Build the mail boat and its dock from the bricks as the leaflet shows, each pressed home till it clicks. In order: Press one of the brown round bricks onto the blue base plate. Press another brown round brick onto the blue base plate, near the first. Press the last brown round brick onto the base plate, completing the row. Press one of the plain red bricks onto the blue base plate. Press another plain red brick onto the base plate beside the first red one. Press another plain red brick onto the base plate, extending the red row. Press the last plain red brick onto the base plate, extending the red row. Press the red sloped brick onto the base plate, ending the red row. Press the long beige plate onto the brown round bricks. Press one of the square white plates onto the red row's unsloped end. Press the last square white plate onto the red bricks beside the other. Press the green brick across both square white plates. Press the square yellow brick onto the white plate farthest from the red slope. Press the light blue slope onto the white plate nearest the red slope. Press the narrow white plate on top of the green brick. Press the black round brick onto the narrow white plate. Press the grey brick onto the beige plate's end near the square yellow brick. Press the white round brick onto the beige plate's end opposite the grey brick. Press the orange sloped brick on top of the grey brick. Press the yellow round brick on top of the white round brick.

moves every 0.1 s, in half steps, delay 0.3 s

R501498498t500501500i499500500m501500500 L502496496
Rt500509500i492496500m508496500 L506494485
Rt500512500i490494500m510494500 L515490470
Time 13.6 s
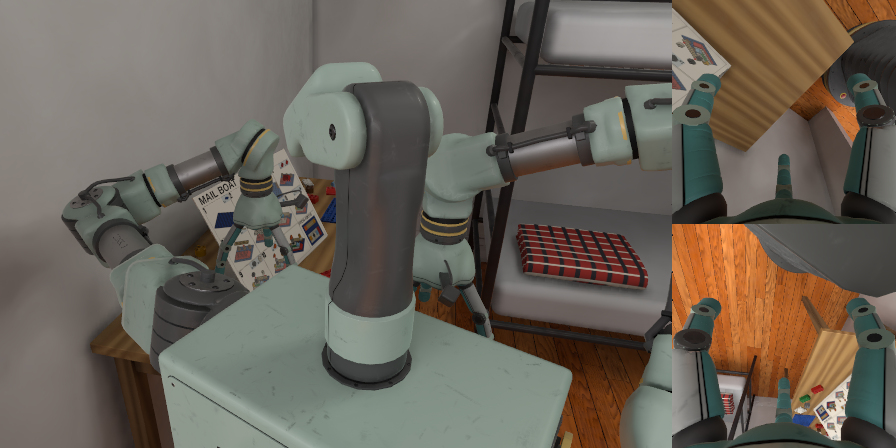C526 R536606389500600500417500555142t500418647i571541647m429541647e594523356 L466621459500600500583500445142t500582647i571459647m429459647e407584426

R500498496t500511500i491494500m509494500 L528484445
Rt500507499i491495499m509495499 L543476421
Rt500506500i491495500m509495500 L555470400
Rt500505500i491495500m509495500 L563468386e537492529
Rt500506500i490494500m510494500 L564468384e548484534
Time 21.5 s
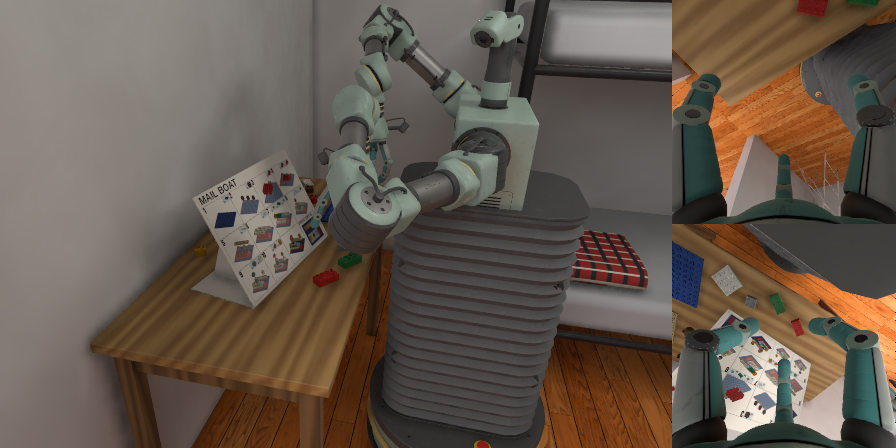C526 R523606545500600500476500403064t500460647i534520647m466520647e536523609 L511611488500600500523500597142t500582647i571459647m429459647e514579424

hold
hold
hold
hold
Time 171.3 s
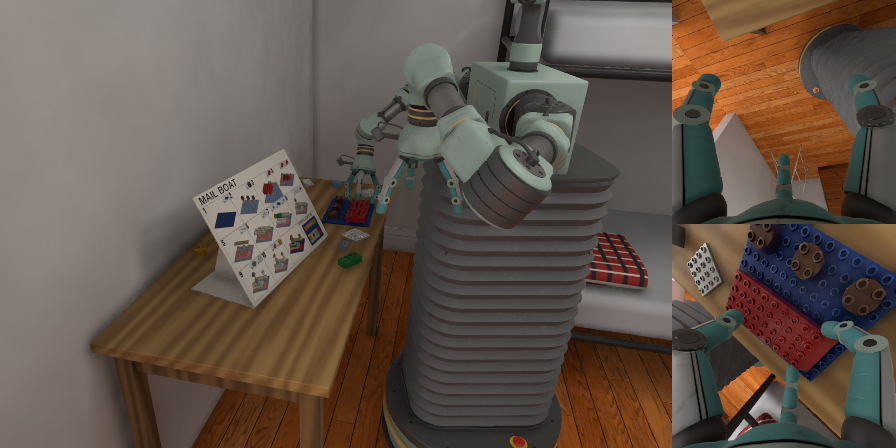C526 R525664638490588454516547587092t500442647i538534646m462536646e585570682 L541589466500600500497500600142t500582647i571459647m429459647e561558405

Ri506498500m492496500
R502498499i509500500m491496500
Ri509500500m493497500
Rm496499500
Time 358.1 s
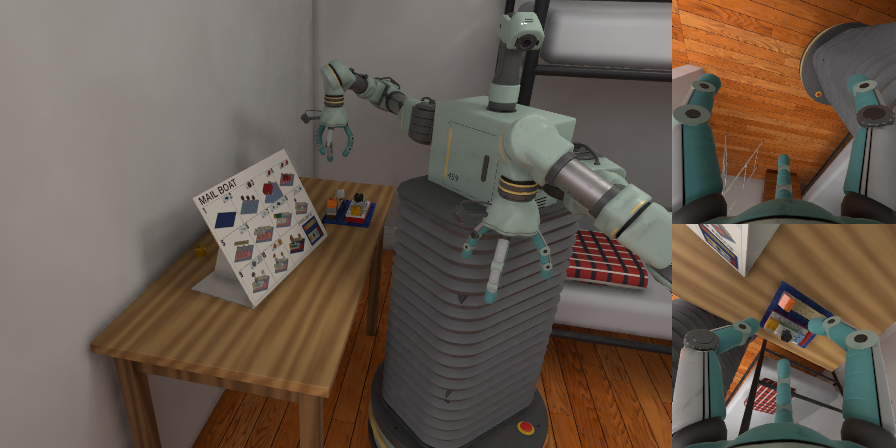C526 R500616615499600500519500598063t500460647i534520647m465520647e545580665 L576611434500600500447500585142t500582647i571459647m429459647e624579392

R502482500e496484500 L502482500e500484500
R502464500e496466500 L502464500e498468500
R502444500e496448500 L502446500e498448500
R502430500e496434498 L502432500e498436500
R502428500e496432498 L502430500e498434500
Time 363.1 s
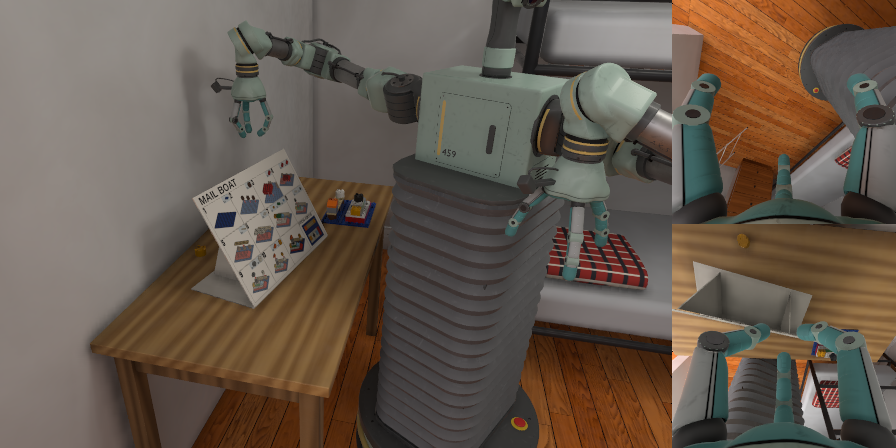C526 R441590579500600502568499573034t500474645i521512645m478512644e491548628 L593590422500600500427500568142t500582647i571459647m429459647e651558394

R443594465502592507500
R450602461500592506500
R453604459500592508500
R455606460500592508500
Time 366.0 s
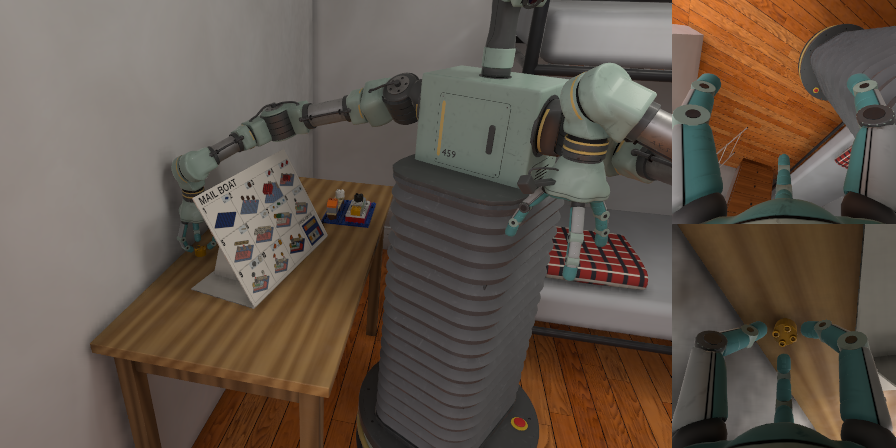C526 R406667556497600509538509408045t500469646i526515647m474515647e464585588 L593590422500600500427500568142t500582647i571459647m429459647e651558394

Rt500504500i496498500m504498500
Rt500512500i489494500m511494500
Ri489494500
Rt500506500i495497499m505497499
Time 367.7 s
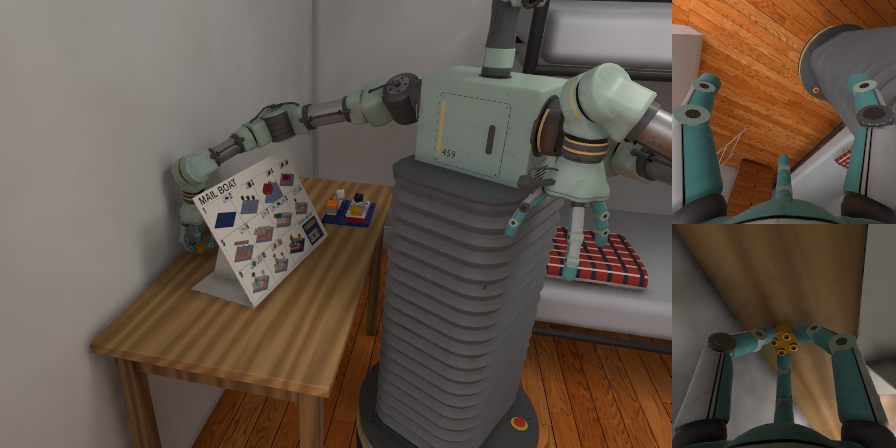C526 R406666557496600509537510408025t500480646i518510646m482510646e464585588 L593590422500600500427500568142t500582647i571459647m429459647e651558394

R584426616496548499500
R598458634496556499500
R606482644496560499500
R607492647497560497500
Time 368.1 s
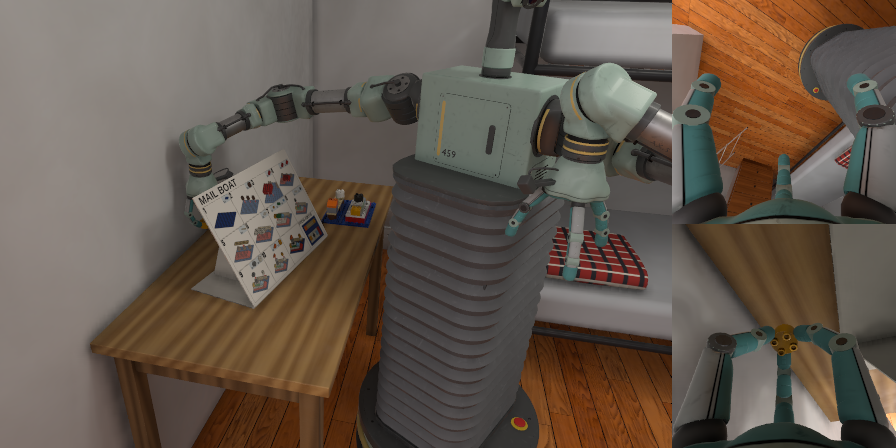C526 R411649565497600508526509404025t500480646i518510646m482510646e467574600 L593590422500600500427500568142t500582647i571459647m429459647e651558394

R607494647497560497500
R610494645497562497500e577402561
R615496642498562500500e581408554
R620496638498562500500e583418548
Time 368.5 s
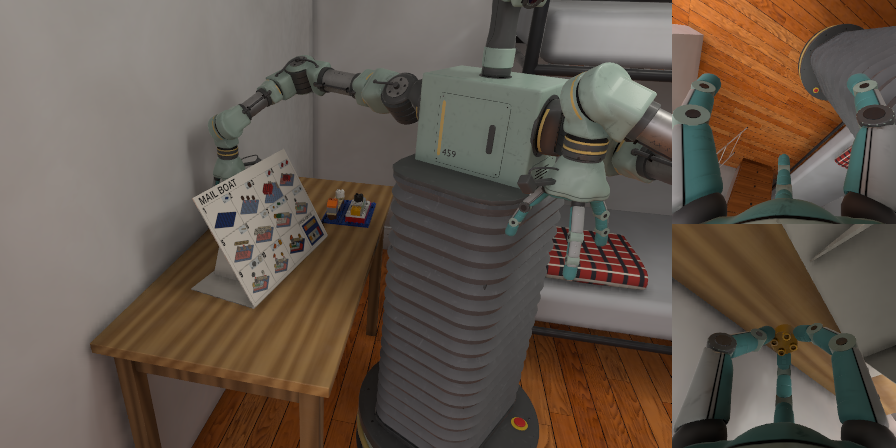C526 R427646587499600507495507400025t500480646i518510646m482510646e478557617 L593590423500600500427500568142t500582647i571459647m429459647e651558394

R631498628499562498500e581424539
R639496618499562498500e580430533
R649496606499562498500e581434529
R653496598499562498500e582440525
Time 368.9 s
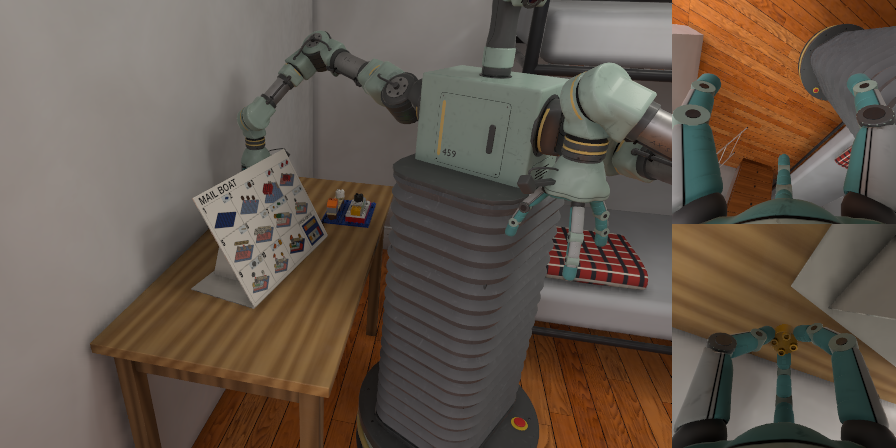C526 R445646609501600505462506408025t500480646i518510646m482510646e491541626 L593590422500600500427500568142t500582647i571459647m429459647e651558394

R656496593499562498500e583448523
R656498591501560496500e585460524
R654498586501558496500i472485482e585466522
R646500582501556496500
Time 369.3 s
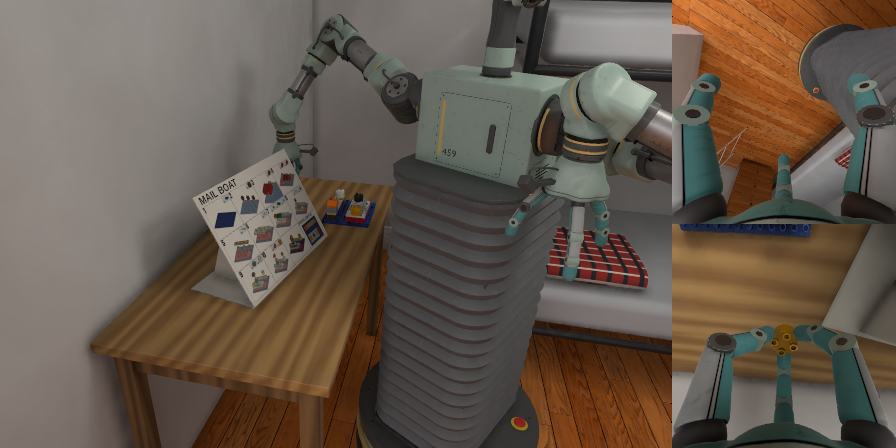C526 R468646626504600504434505425025t500480646i518510646m482510646e504531632 L593590422500600500427500568142t500582647i571459647m429459647e651558394

R634506573501550496500
R616514564501544496500
R592526552500536498500
R568538540500526498500
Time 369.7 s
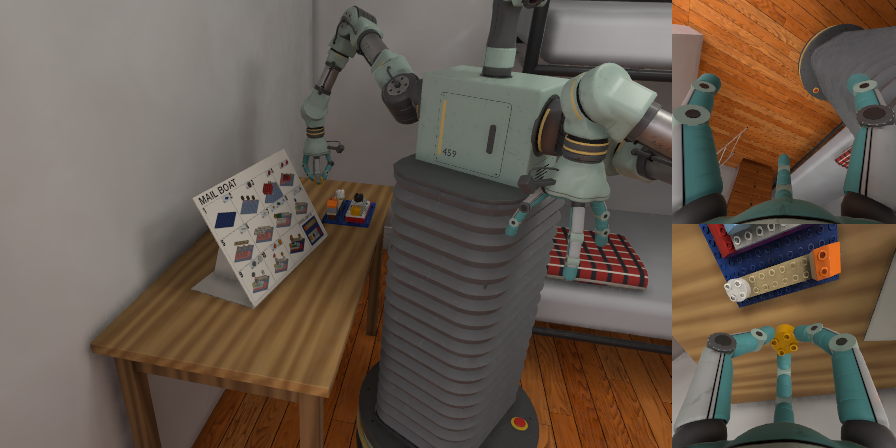C526 R491646640507600502414507450025t500480646i518511646m482510646e517525635 L593590422500600500427500568142t500582647i571459647m429459647e651558394

R543540525500516498500
R525538515500508498500
R511526507
hold
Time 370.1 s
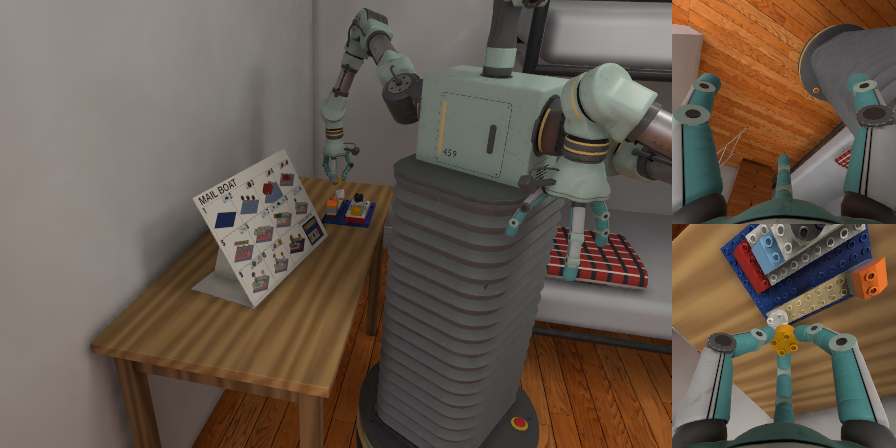C526 R506650648508600501406508468025t500480646i518511646m482510646e526526638 L593590422500600500427500568142t500582647i571459647m429459647e651558394

R504506501
R502502500
hold
hold
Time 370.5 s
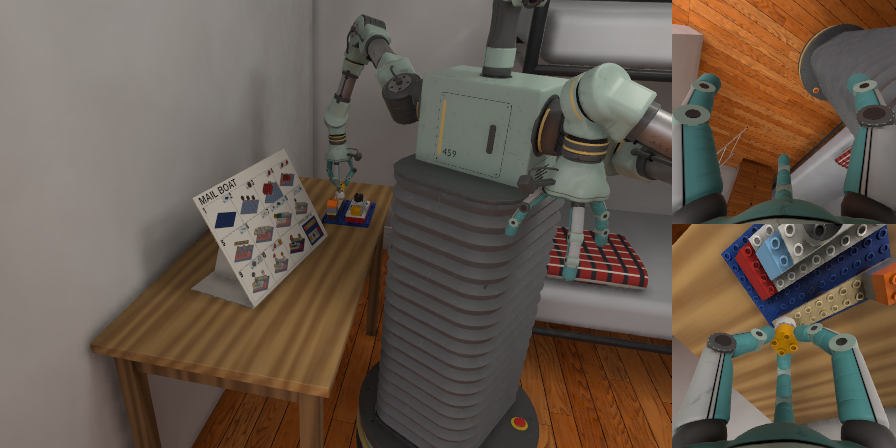C526 R507655649509600501405509470025t500480646i518511646m482510646e526530640 L593590422500600500427500568142t500582647i571459647m429459647e650558394

hold
R500502502
R500506502500496502500
R500508502
R501510502
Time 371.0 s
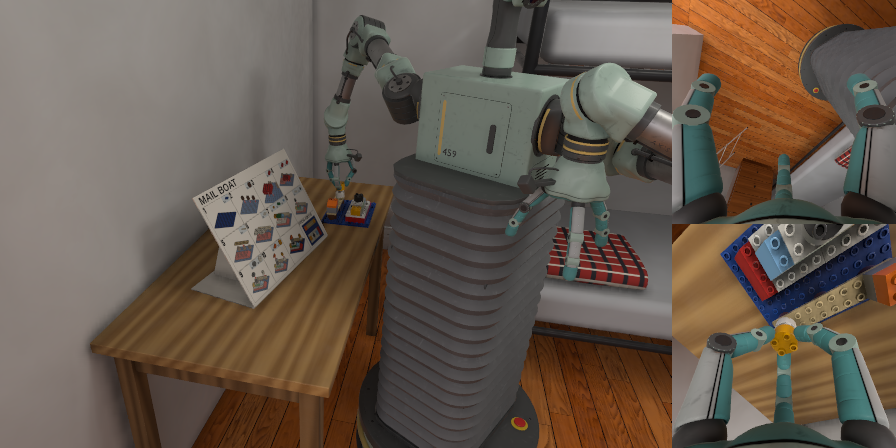C526 R507655649509600501405509470025t500480646i518511646m482510646e525530640 L593590422500600500427500568142t500582647i571459647m429459647e650558394

hold
hold
hold
hold
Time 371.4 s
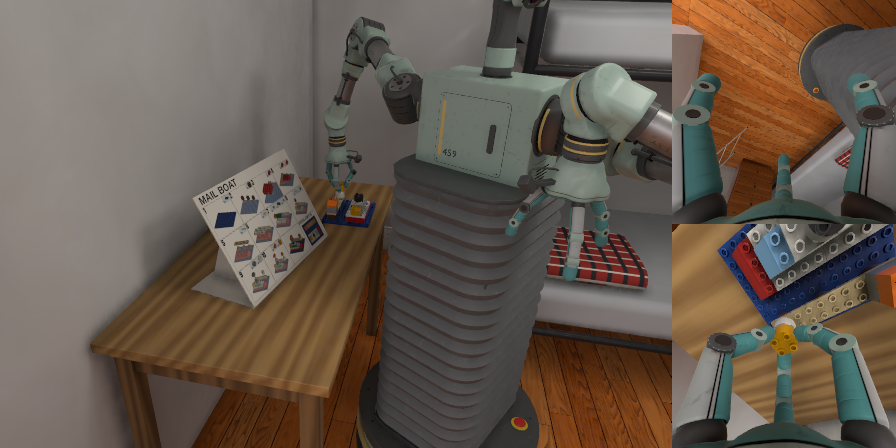C526 R507657649508600501406508468025t500480646i518511646m482510646e525532640 L593590422500600500427500568142t500582647i571459647m429459647e650558394

hold
R502506500
R502512500
R500516500
R500518500
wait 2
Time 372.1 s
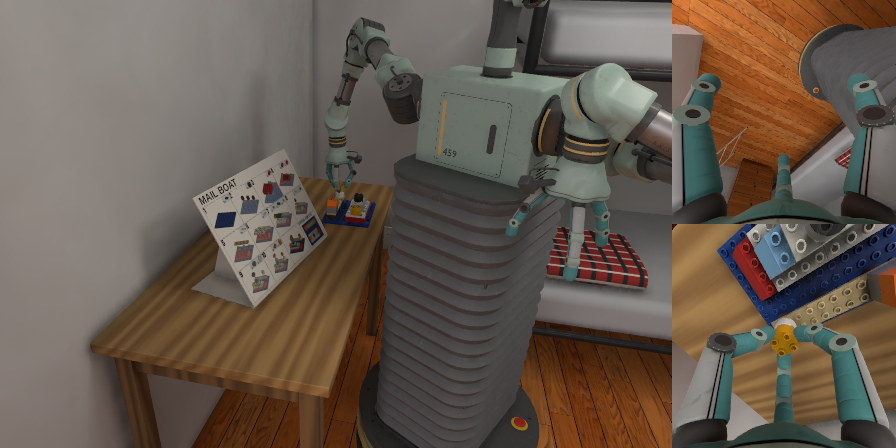C526 R507657649508600501406508468025t500480645i518511646m482510646e525532640 L593590422500600500427500568142t500582647i571459647m429459647e651558394

hold
R502506500t500516492i479488488m520488489
R502500500t500506498i492496497m507496497
R502498500t500499500i501500500m499500500
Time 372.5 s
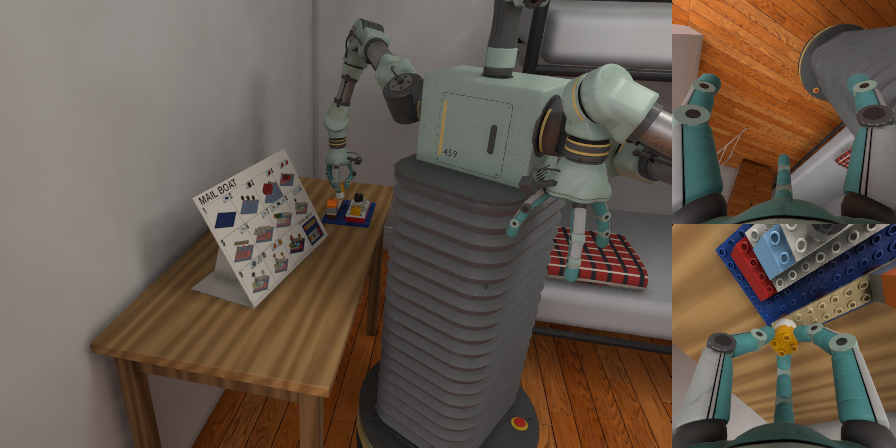C526 R507658649508600501406508468025t500480645i518511646m482510645e524533640 L593590422500600500427500568142t500582647i571459647m429459647e651558394

R502496500t500498500i502501500m499501500
Rt500497500i502501500m498501500
Rt500496500i503502500m497502500
R502496500t500494500i505503500m495503500
R502494500
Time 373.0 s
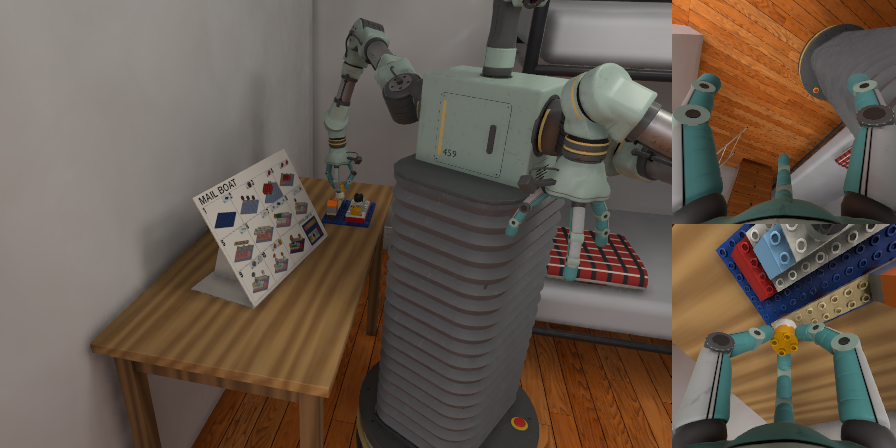C526 R507657649508600501406508468030t500478646i520512646m480512646e525533640 L593590422500600500427500568142t500582647i571459647m429459647e651558394

R502492500t500497501
R502490500m499501501
R502488500
R502488500
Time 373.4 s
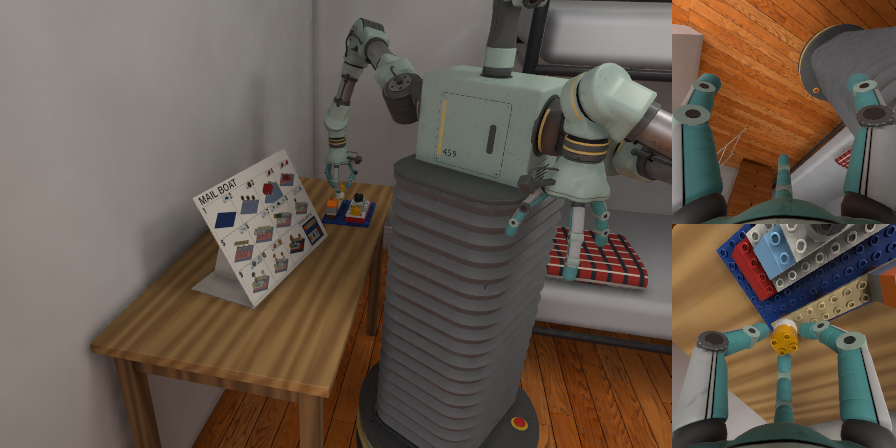C526 R507657649508600501406508468041t500472646i525515646m475514646e525532640 L593590422500600500427500568142t500582647i571459647m429459647e650558394

hold
hold
hold
hold
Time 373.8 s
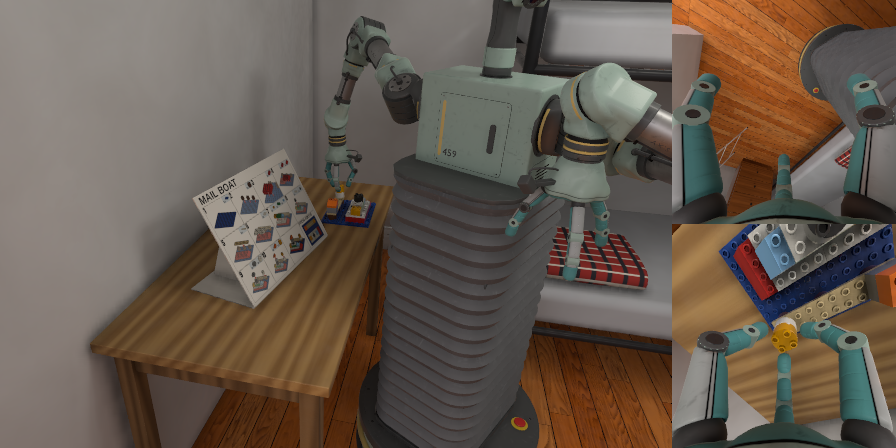C526 R507656649508600501406508468043t500471647i525515646m475515647e525531640 L593590422500600500427500568142t500582647i571459647m429459647e650558394

R502480500t500499500
R502460499t500496500i504502501m496502500
R510434484t500488500i511506501m489506500
R518420463t500480500i517510500m483510500
R528416437t500476500i521512500m479512500
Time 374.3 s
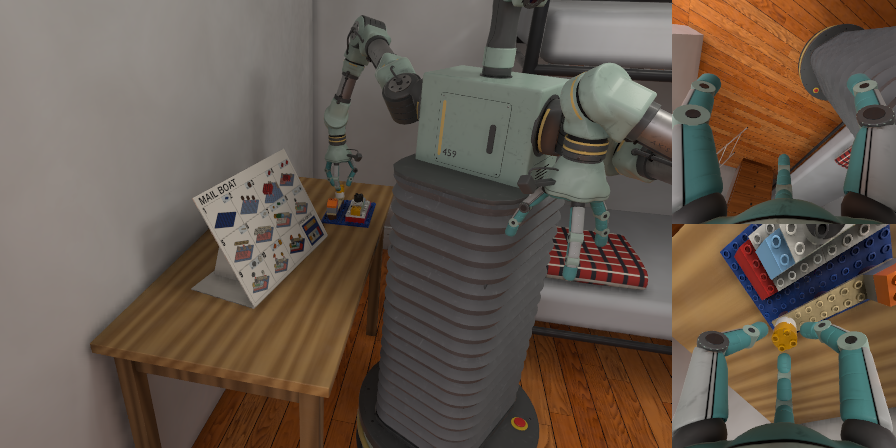C526 R507654649508600501406508468043t500470647i525515646m475515647e526531640 L593590422500600500427500568142t500582647i571459647m429459647e650558394

R535418418t500481499i517510499m483510499
R539426411500500500500
R536434414t500496500
R532444423i502501500m498501500
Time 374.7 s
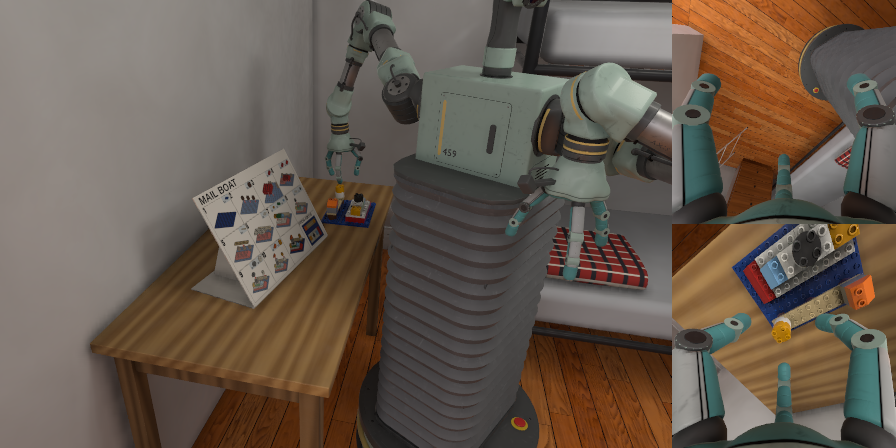C526 R510643643508600501406508468089t500447647i545526647m455526647e529520636 L593590422500600500427500568142t500582647i571459647m429459647e650558394

R527452435e481444452
R523462448
R518470461
R512482476
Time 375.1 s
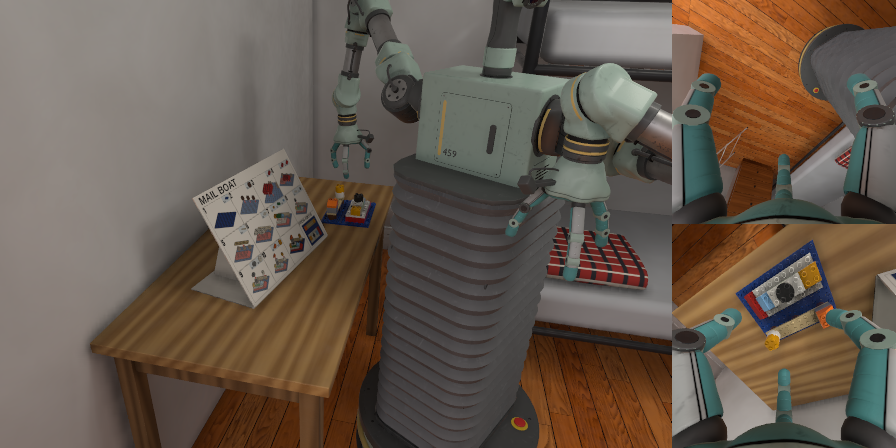C526 R515632630508600502406508468104t500440647i552530646m448530646e524506626 L593590422500600500427500568142t500582647i571459647m429459647e650558394

R507490487
hold
hold
hold
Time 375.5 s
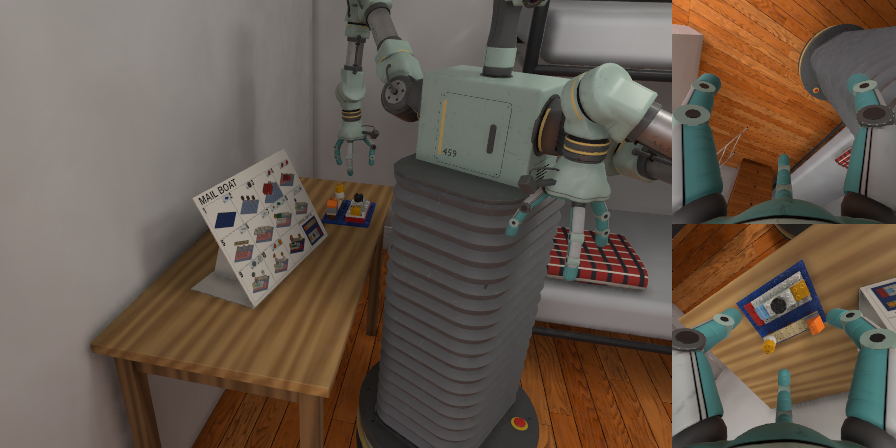C526 R518628624508600502405508468105t500440647i552530647m448530647e523500621 L593590422500600500427500568142t500582647i571459647m429459647e651558394

hold
hold
hold
hold
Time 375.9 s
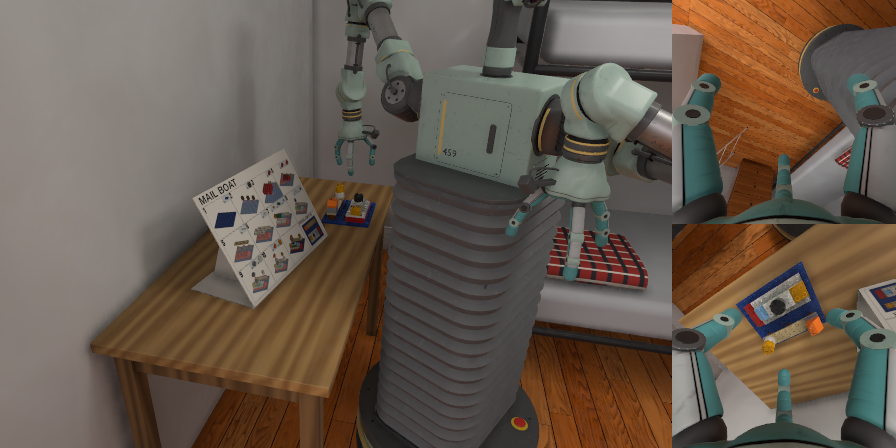C526 R518628623508600501405508468105t500440647i552530647m448530647e523500621 L593590422500600500427500568142t500582647i571459647m429459647e651558394

hold
hold
hold
hold
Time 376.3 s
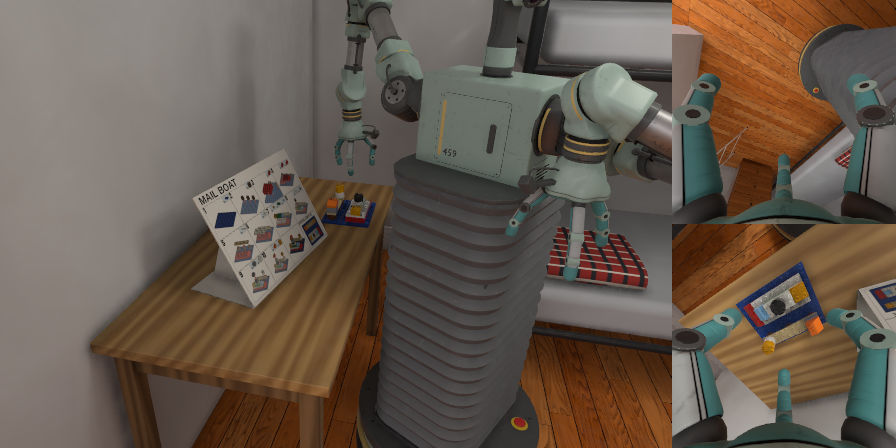C526 R518628623508600501405508468105t500440647i552530647m448530647e523500621 L593590422500600500427500568142t500582647i571459647m429459647e651558394

done
